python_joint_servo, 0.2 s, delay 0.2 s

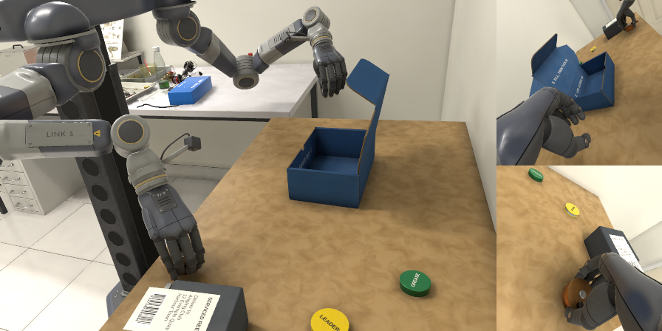R joints 92 79 -113 125 29 -70 83, 377 -363 793, 0 0 -100, 82 -57 0, 42, tips 15 15 124, 21 71 125, 4 73 125, -13 69 121, -28 90 109. L joints 61 53 -49 86 89 -90 -54, 497 258 896, 11 -24 -97, -42 87 -26, 23, tips 15 -28 124, 21 -66 126, 4 -66 126, -12 -66 121, -28 -68 109. Torso joints 484. Base. Camera 729 -799 1246, -38 80 -46, 92 37 -12
right.servo_j([1.609, 1.372, -1.972, 2.184, 0.514, -1.228, 1.452])
right.gripper.move(0.042)
right.move_thumb(0.015, 0.015, 0.124)
right.move_index(0.021, 0.071, 0.125)
right.move_middle(0.004, 0.073, 0.125)
right.move_ring(-0.013, 0.069, 0.121)
right.move_little(-0.028, 0.090, 0.109)
left.servo_j([1.059, 0.920, -0.860, 1.496, 1.559, -1.578, -0.936])
left.gripper.move(0.023)
left.move_thumb(0.015, -0.028, 0.124)
left.move_index(0.021, -0.066, 0.126)
left.move_middle(0.004, -0.066, 0.126)
left.move_ring(-0.012, -0.066, 0.121)
left.move_little(-0.028, -0.068, 0.109)
torso.move(0.484)
base.move(0.000, 0.000, 0.000)

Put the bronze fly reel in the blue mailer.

right.servo_j([1.493, 1.514, -1.723, 2.244, 0.795, -1.328, 1.385])
right.gripper.move(0.027)
right.move_thumb(0.015, 0.032, 0.122)
right.move_index(0.021, 0.061, 0.123)
right.move_middle(0.004, 0.067, 0.124)
right.move_ring(-0.013, 0.067, 0.121)
left.servo_j([1.058, 0.920, -0.861, 1.493, 1.559, -1.577, -0.938])
left.move_middle(0.004, -0.065, 0.126)
